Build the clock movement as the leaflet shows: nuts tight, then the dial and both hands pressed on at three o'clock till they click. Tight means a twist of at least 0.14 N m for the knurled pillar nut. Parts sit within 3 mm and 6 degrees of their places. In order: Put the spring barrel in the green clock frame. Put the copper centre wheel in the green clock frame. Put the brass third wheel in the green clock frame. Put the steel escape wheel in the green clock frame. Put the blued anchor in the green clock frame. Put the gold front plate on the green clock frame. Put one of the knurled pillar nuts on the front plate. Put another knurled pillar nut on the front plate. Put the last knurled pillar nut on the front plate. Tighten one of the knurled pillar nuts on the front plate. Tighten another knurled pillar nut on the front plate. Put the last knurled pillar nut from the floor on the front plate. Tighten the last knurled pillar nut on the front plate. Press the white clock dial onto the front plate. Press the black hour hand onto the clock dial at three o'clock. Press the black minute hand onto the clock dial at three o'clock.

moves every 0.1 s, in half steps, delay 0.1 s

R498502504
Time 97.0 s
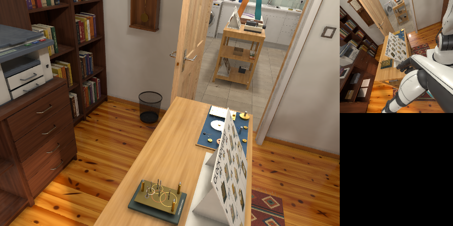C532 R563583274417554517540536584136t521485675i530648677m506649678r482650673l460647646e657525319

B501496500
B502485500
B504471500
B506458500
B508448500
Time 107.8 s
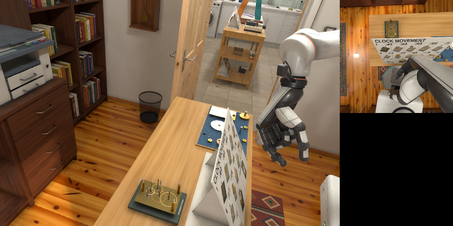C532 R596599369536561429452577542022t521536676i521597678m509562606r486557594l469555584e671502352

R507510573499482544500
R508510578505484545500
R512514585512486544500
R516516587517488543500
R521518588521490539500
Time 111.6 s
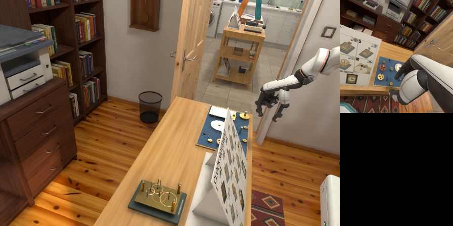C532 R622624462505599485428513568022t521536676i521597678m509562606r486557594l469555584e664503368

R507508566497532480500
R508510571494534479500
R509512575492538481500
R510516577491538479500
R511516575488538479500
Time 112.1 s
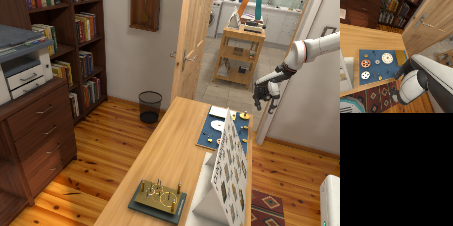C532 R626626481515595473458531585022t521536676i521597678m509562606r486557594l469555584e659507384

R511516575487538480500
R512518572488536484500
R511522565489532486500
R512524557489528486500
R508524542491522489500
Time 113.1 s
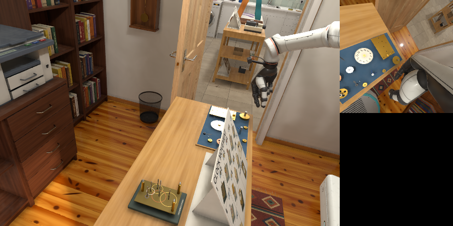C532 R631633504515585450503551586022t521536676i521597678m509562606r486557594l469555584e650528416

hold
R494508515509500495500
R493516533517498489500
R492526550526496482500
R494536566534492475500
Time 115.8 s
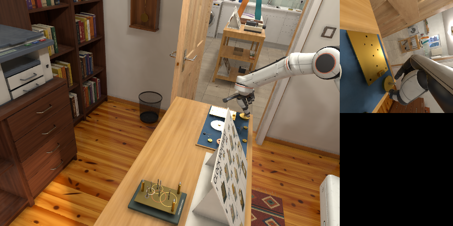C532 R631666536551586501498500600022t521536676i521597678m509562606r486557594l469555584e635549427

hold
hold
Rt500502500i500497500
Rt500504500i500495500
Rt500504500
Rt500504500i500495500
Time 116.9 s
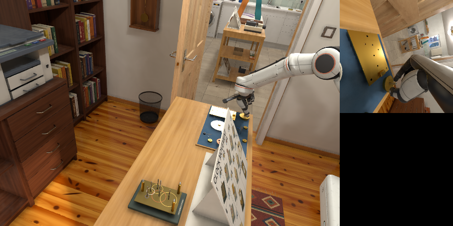C532 R631667536551586501497500600010t522543676i522587678m509561606r486557594l469555584e635550427

Rt500504500i500495500
Rt499504500i500495500
Rt499504500i500495500
Rt500504500i501494500
Rt500504500i501494500
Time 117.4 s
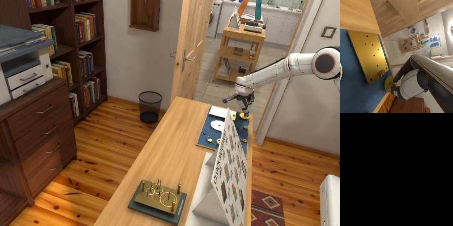C532 R631667536551586501497500600000t521549676i523579679m509561606r486557594l469555584e635550427

Rt501500500i500498499
Rt501505498i501494497m500500498r500500499
Rt501510497i502490496m500499495r500500496l501501497
Rt501513496i502488496l501501496
Rm500500495r500500496l502501496
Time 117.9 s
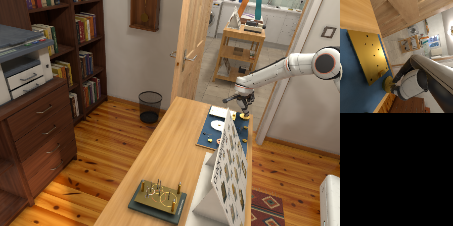C532 R631667536551586501498500600000t521550676i523577678m509561602r486557591l470556583e635550427

Ri502488496m500500495r500500496l501501496
Rr500500496
Rm500500496r500501496l500501497
Rm500500496r499501496l500501497
R498500501
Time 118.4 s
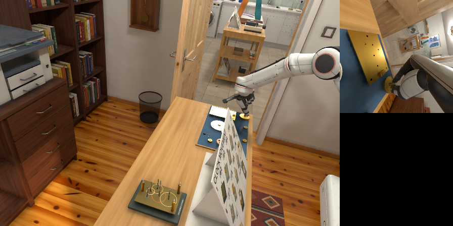C532 R631667536551586501497500600000t521551676i524577678m509561596r486558586l470557577e635550427

R498488501m500500496r499501496l500501497
R496474501
R496466501m500501497r500501497l500501497
R497470500m500502498r500502498
R497482500
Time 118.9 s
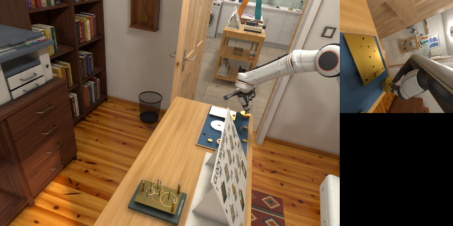C532 R631661536551586501497500600000t521551676i524577678m509562591r486559581l469559573e635547426

hold
hold
hold
hold
R493482498
R486460488
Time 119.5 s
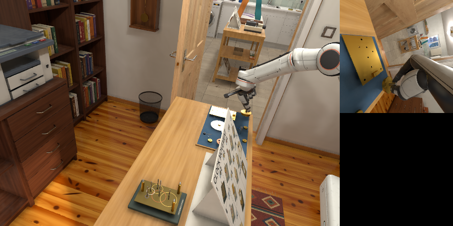C532 R631659536551586501498500600000t521551676i524577678m509563590r486560580l469559572e636545425

R465444472502498499500
R447442456
R434448443499498498500t502512497m500501499r500501499
R428458435
R423468429497498500500
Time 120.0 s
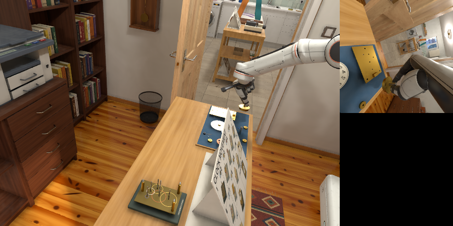C532 R621645527551586503496499600000t521551676i524577678m509563590r486560580l469559572e633535416

R421472427
R421476427497498500500
R420482426497498500500
R423486423497498500500
R422486422
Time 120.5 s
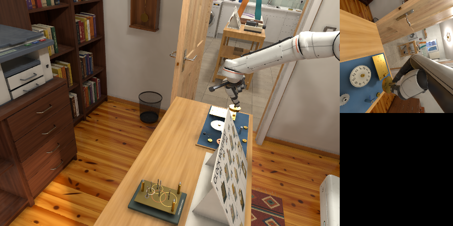C532 R600637507551586504493499600000t521551676i524577678m509564589r486561579l469559572e627528404

R424488420499498498500
R426492421
R428494419497498500500
R427494418t503512497
R430494415497498500500
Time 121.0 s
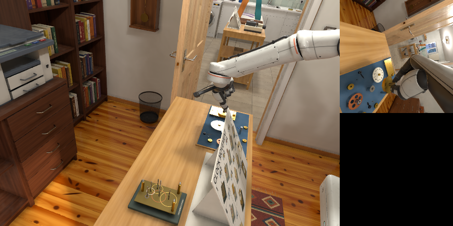C532 R580633485551586506491498600000t521551676i524577678m509564589r486561579l469559572e621525393

R431496414497496500500
R434498414
R436500413497498500500
R436502410
R438502409497498500500
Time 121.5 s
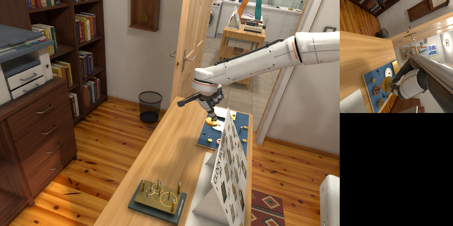C532 R562631462551586507488499599000t522551677i524577678m509564589r486561579l469559572e614525383

R439502408
R442504408497498500500
R443506410497496500500
R445508408
R446508407497498500500
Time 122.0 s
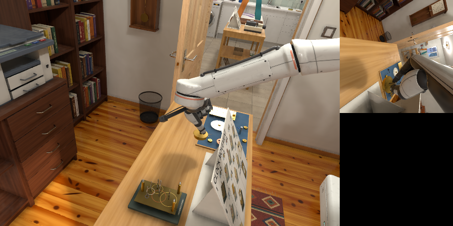C532 R547631436551586509485499599000t522551677i524577678m509564589r486561579l469559572e608527373

R448508406
R449510405499498498500
R451512406
R452514405497498500500
R454516407497496500500
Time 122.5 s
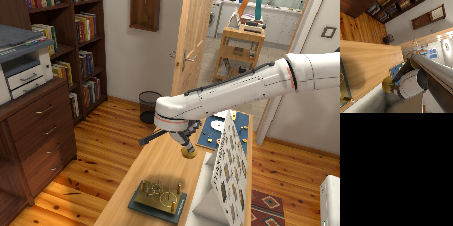C532 R533632410551585510483499599000t522551677i524577678m509564589r486561579l469559572e600533362

R454520407
R456526410497498500500
R464532429
R473538447
R486536476
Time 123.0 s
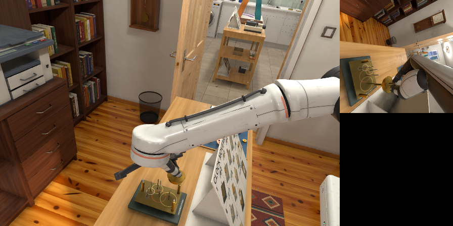C532 R521638385551585511480499598000t522551677i524577678m509564589r486561579l469559572e592543352

R495530497498500501500
R498518504
hold
hold
hold
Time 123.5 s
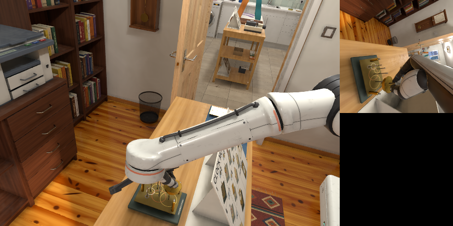C532 R519644382551585511480500598000t522551677i524577678m509564589r486561579l469559572e590547350

hold
hold
hold
R498502504
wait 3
R492506506501498502500
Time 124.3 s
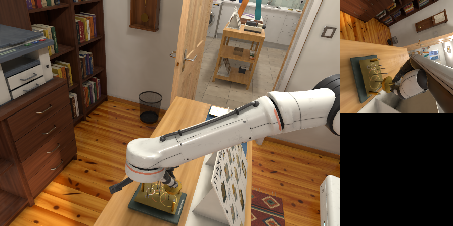C532 R520644382551585510480500598000t522551677i524577678m509564589r486561579l469559572e590546350

R489508512502496503500
R492512509
R497514505
R497514502
R497514502
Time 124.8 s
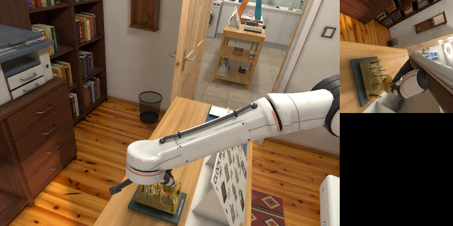C532 R518646383550586512479498598000t522551677i524577678m509564589r486561579l469559572e589547350

R497514502
R498514501
hold
hold
R498502504
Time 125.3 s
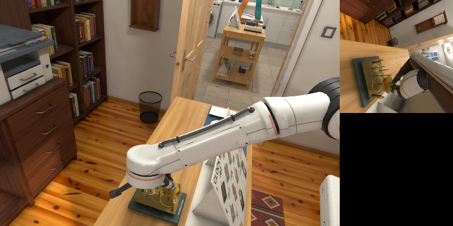C532 R518648383550586512479498598000t522551677i524577678m509564589r486561579l469559572e589549350

hold
hold
hold
R498522501500500503500
R500542503
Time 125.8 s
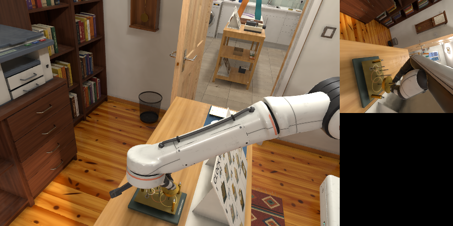C532 R518648384549586512479498598000t522551677i524577678m509564589r486561579l469559572e589548350

R501550502500500503500
R500544503499500506500
R501534504
R500520503
R500510503t502513495i501489496
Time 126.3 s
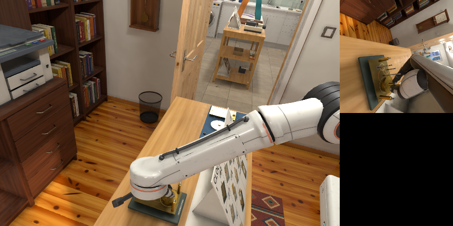C532 R518659383547588512479498598000t523551677i524577678m509564589r486561579l469559572e587551350

hold
hold
hold
Rt501509497i501492497
Rt500503499i500497499
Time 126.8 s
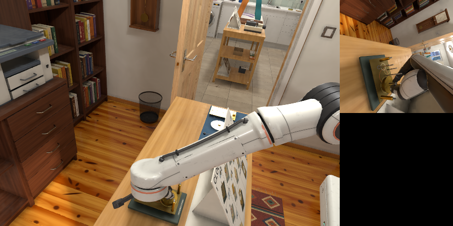C532 R519660383546588512479498598000t523551676i523577678m509564589r486561579l469559572e587551350

Rt500499500i500501500
Rt500499500i500501500
Rt500499500i500502500
Rt500498500i500503500
Rt500498500i499503500
Rt500498500
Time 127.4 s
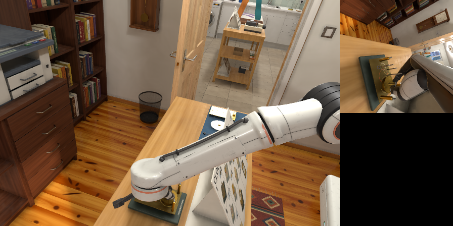C532 R519660384546588512479498598002t523548676i523579678m509564589r486561579l469559572e587551350

Rt500499500i499505500m500498504r500498503l501498503
Rt499501500m500499505r500499505l500498504
R497500502t499502500m500498510r500496507l501497508
R497488502m500499506r500498508
R497474502m499500503r500500506
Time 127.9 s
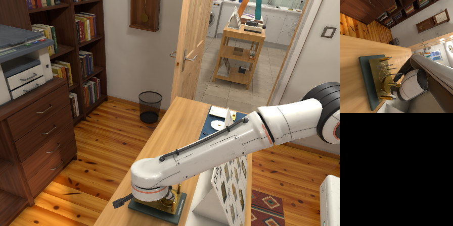C532 R519660384546588512479498598005t522547676i522584678m510563595r486559584l469557576e587551350

R498468501m499500503r500500506l500500502
R501470507r500500503l500500502
R506474526496506498500m500500503r500500503l500500503
R510480551491514495500m500500503r500500502
R517488579485524494500m500500503l501500502
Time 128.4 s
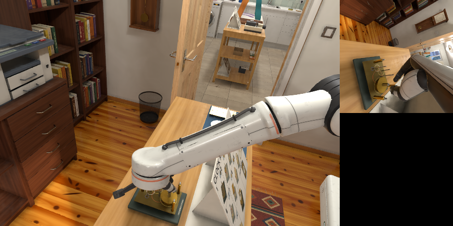C532 R519651385547588511480499598004t522548676i522585678m509562601r486557592l469556582e590547352

R523494597484528492500m500500503
R531498606484530492500m500500503l501500501
R534502606483532495500
R536504602486530496500
R540504601488528494500
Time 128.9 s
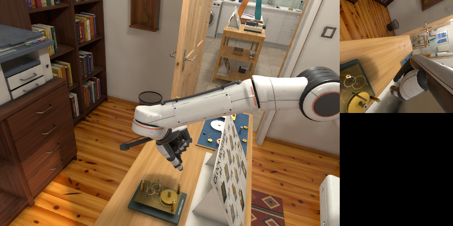C532 R527649409550585485507514599004t522548676i522585678m509562605r486557594l470555584e589550369

R545506597491526495500
R551508595495524497500
R556508589499522496500
R559508586501522494500
R562508581502520493500
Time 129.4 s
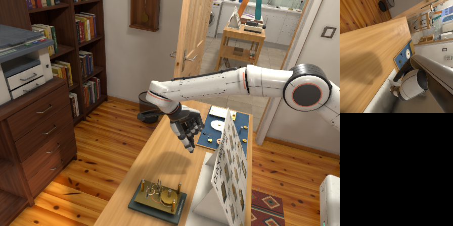C532 R541649434547581466532521593004t522548676i522585678m509562605r486557594l470555584e592555387

R567510577505516493500
R572510571507514492500
R574510567508512491500
R575512565511510491500
R574512561513508490500
